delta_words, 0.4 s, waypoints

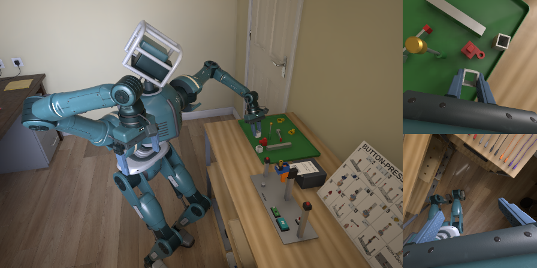R -188 480 602, 0 100 0, -57 0 -82, 110. L 282 864 1278, 17 94 -30, -87 0 -50, 26. Base. Camera 916, -2 56 83, 100 4 0

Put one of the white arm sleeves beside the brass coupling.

R right 0 L left 2 up 117 near 104 ccw 17 close 25 B500500500
